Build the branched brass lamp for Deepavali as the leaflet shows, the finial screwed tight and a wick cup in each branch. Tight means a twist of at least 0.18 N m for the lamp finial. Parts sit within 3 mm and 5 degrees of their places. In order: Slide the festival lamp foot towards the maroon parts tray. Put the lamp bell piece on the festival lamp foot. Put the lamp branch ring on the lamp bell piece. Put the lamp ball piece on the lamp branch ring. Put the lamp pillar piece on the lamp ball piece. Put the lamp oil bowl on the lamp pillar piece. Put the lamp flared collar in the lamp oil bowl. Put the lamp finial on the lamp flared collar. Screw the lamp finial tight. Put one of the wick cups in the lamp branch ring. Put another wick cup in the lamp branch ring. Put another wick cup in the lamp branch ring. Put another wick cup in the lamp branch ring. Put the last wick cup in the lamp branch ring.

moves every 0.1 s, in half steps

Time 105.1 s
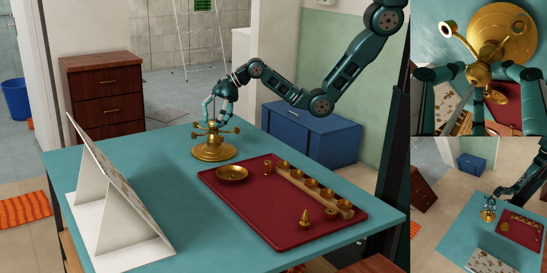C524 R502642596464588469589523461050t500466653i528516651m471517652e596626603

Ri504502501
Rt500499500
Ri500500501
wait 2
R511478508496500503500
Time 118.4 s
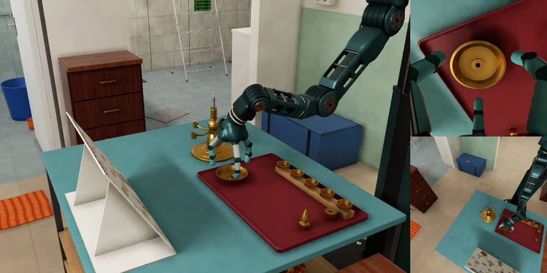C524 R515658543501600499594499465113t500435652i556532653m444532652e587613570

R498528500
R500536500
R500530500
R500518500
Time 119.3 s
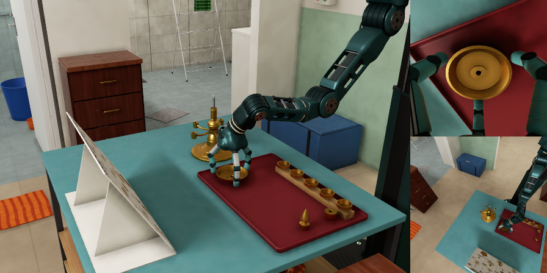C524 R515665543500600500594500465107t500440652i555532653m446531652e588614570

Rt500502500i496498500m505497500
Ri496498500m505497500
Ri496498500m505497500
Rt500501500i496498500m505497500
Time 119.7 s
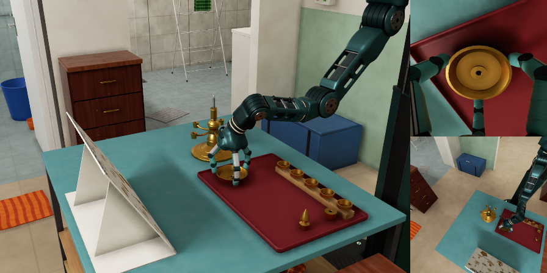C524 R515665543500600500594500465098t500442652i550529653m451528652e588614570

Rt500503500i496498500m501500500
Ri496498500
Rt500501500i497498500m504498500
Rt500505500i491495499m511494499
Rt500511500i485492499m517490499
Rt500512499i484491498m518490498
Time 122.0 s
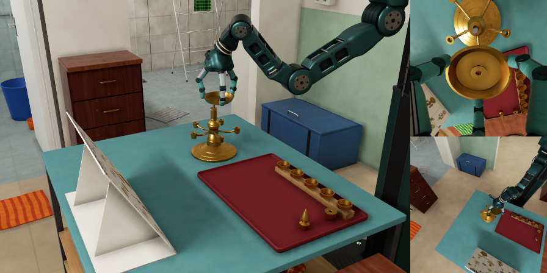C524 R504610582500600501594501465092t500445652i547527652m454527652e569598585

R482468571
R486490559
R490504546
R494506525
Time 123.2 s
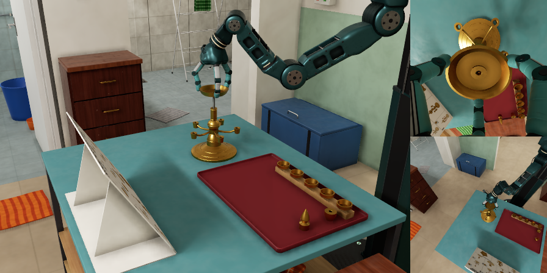C524 R501611596499600499594501466092t500445652i547527652m454527652e567598594

R502542500
R500546498
R500542500
R500528500
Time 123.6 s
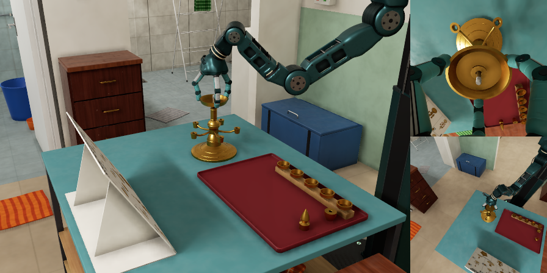C524 R501621596499600499594501466092t500445652i547527652m454527652e571603594

R502514500
hold
hold
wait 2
R500500500t500508500i488494499m512492499
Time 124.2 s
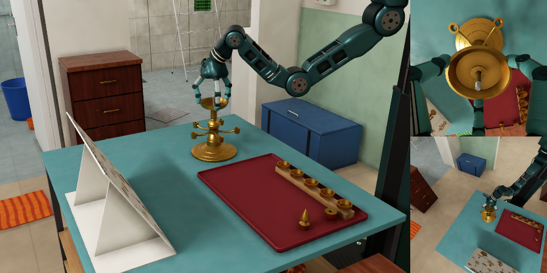C524 R501623596499600500594501466092t500444652i547527652m454527652e572604594

Rt500503500i496498500m504497500
Rt500499500i501500500m499500500
Rt500499500i501501500m499501500
Rt500498500i502501500m499501500
Rt500498500i502501500m498501500
Rt500495500i505503500m495503500
Rt500492500i508505500m491505500
Rt500494500i507504500m493504500
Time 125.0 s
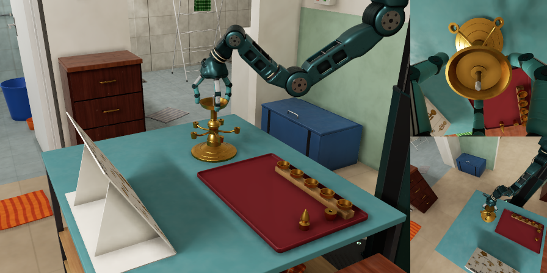C524 R501622596499600499594501466105t500438652i552530652m448530653e571604594

hold
hold
hold
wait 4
R500472500
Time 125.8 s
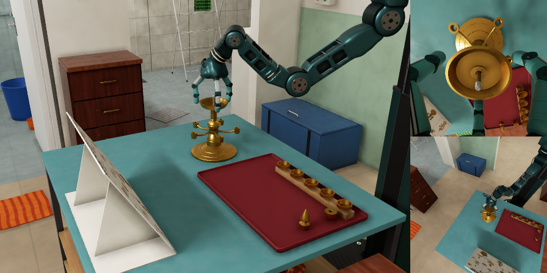C524 R501622596499600499594501466114t500435652i557533652m444532652e571604594

R502446498t500506500i497498500m502499500
R510442486500498500500t500512500i493496500m507496500
R522462471500496498500t500514500i489494500m510494500
R541486446500492498500t500509500i489494500m510494500
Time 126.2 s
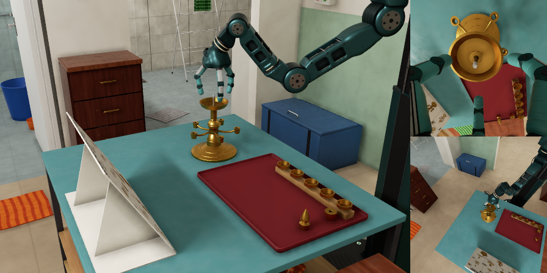C524 R504612592499600499595501468094t500447652i549528652m451528652e569600593

R556506423500488500500i489494500m510494500
R569524403502484500500i489494500m510494500
R574532396502482498500t500503500i490494500m510494500
R578540394500482498500t500508500i490494500m510494500
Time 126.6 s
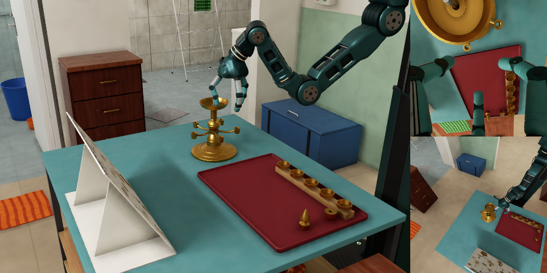C524 R518617572499600500598501479074t500450652i537521652m462522653e577608583

R578542394500484498500t500512500i490494500m510494500
R576542394500484498500t500512500i490494500m510494500
R576542394500482498500t500512500i496498500m504497500
R578544396500482498500t500511500i496498500m504497500
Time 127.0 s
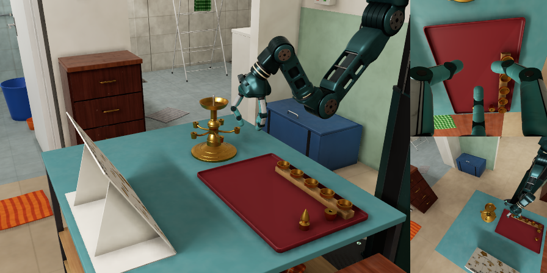C524 R534626550499600500600501491050t500465652i528516652m472516653e589616572

R578544396500482498500t500503500i495497499m505497499
R576542396500482498500t500509497i484491494m516491494
R576542396500484500500t500502500i498499500m502499500
R576544394498484500500t500510498i491495497m509495497
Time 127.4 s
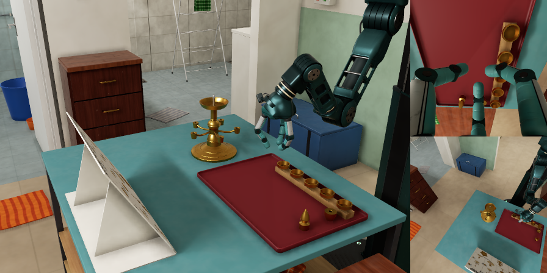C524 R549635528499600501600501503032t500472651i519511650m480511650e601620564

R576544394498482498500t500498502i507504503m493504503
R576544396500482498500
R576546398500484500500
R576546398498484500500i504502501
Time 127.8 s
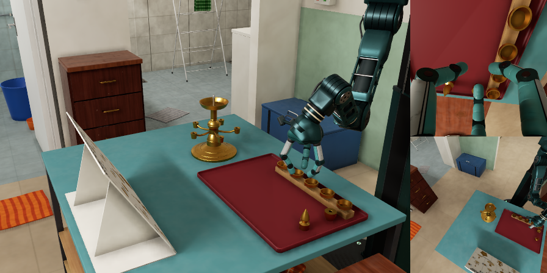C524 R565645507500600501599500515040t500471653i524514652m475514652e611621558

R573546403498484498500
R561542416500486498500
R547540435500488500500
R535538450498492500500
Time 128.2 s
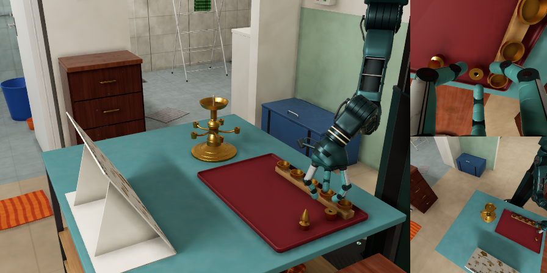C524 R577654490500600501597500525042t500471653i525515652m475515652e618619551

R525534466498494500500
R514520482
R505508493
hold
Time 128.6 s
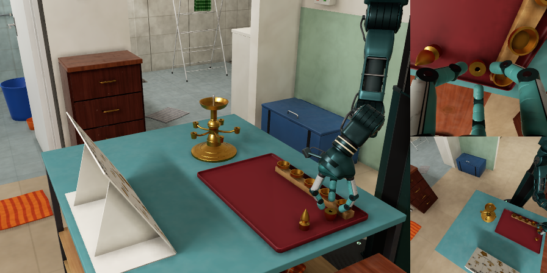C524 R580657487500600501596500527042t500471653i525515652m475515652e620619550

hold
R498514500498500498500
R498528498
R498534500
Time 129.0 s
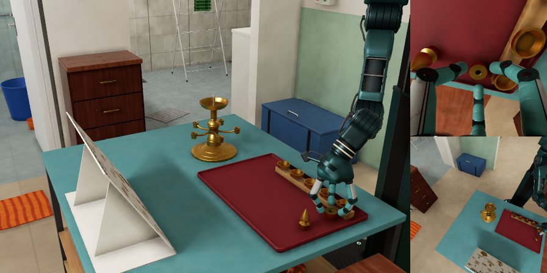C524 R579661487501600500596499527042t500471653i525515652m475515652e620620551

R500528500
R500518502
hold
R500500500
Rt500504500i498499500m502499500
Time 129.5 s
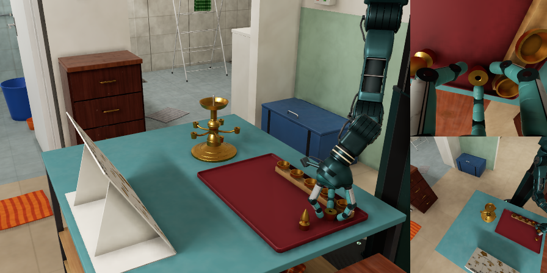C524 R579664487501600500596499527042t500471653i525515652m475515652e620620551

Rt500506500i496498500m504498500
hold
Rt500506500i496498500m504498500
Rt500506500i496498500m504498500
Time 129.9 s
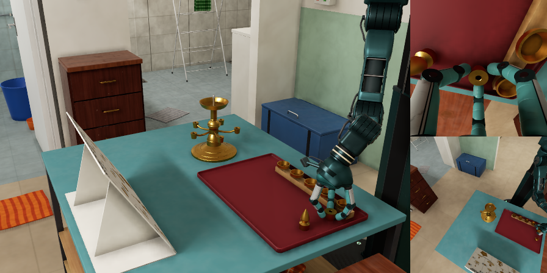C524 R579664487501600500596499527031t500477653i521512652m479512652e620620551

Rt500501500i496498500m504498500
Ri496498500m501500500
Rt500506498i495497498m505497498
Rt500515493i486492492m515491492
Rt500522489i478487486m524486486
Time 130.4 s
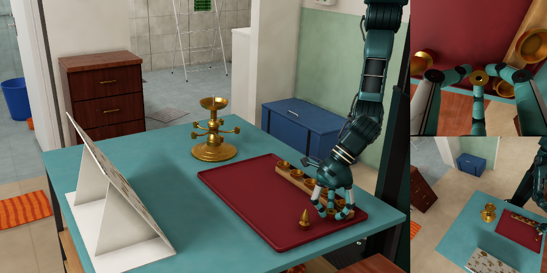C524 R579664487501600500596499527026t500480652i518510652m480511652e620620551

Rt500517492i482490490m520488489
hold
hold
R500476500
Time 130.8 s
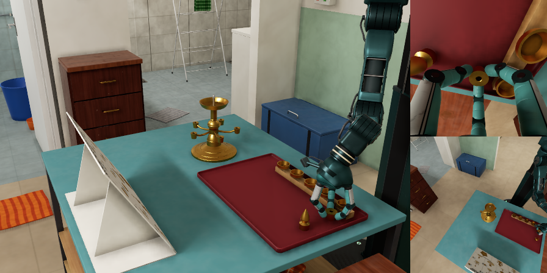C524 R579664487501600500596499527025t500480652i518510651m480511652e620620551

R497454505
R488442516498502502500t500517492i482490490m521487488
R475446534500506500500m521487488
R458446557500510500500t500519491i480488488m523486486
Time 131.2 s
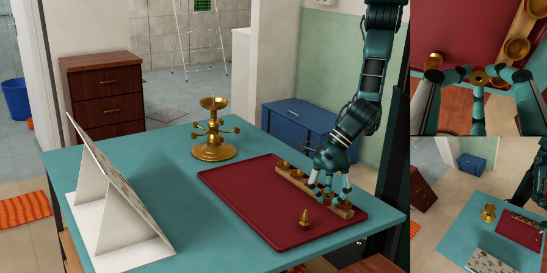C524 R576653491500600499597500524025t500480652i518510651m480511652e619620551

R442446575500512500500t500521489i477487486m525484484
R432448591500514500500t500522489i476486485m526484483
R425448596502516500500m526484483
R424450600502516500500m526484484
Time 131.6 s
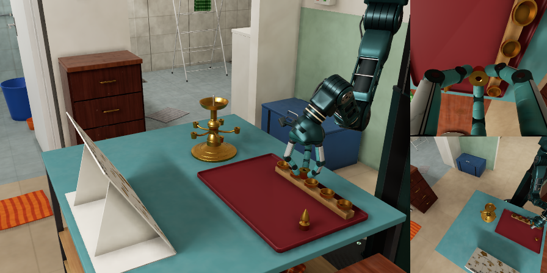C524 R562642510500600499599500514025t500480652i517510651m481511652e612621557

R424452600502516500500m526484484
R424452602500518500500m526484484
R424452602500518500500m526483484
R424452602502516500500m526483484
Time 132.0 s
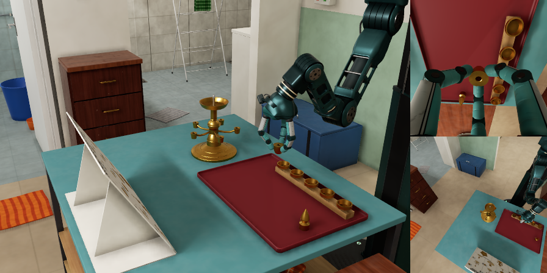C524 R546632531500600499600500502025t500480652i517510651m481511652e601620563

R426452602502516500500m526483484
R426452602500518500500m526483483
R426454602500518500500m526483483
R426452602500516500500m526483483
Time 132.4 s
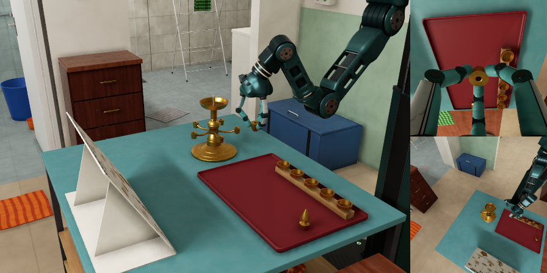C524 R531623552501600499599499490025t500480652i517510651m481511652e589615571

R426452604502516500500m526483483
R428452603502516500500m526483483
R428452603500518502500m526483483
R428454603500518502500i477487486m526483483
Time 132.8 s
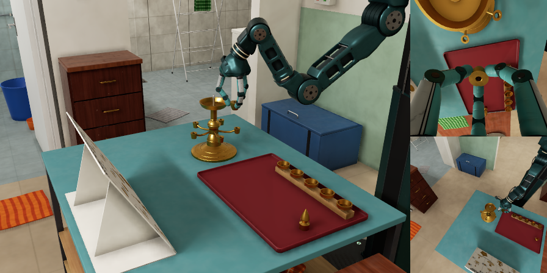C524 R516613573501600499597499478025t500480652i517510651m481511652e576606580

R430458603500516500500m526483483
R439464592500514500500m526483483
R448474576500512502500m526483483
R460488558500510502500m526483483
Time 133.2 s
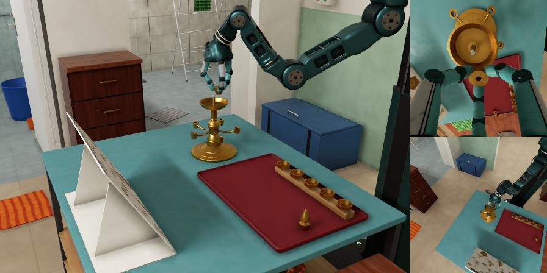C524 R504607591501600498595499468025t500480652i517510651m481511652e567596591

R470500545500508502500m526482483
R484504527m526482483
Rm526482483
R500498500502500500500m526482483
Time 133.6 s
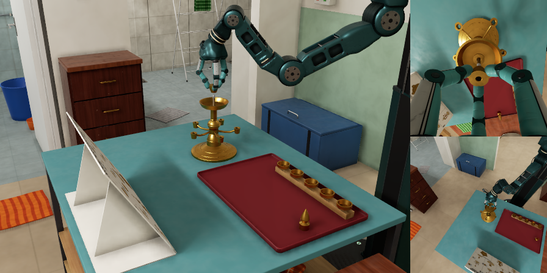C524 R501607596500600498594499466025t500480652i517510651m481511652e565594595

Rm526482483
Rm525482483
Rm525482483
Rt499522489m525482483
R500504502498502502500t499522489m525482483
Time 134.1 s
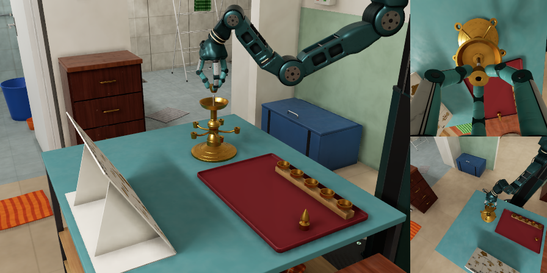C524 R501607596501600499594499466025t500480652i517510651m481511652e565594594

R500514502497502505500t499522489m525482483
R500522502t499522489m525482483
R502526500498500502500t499522489m525482483
R500532500t499522489m525482483
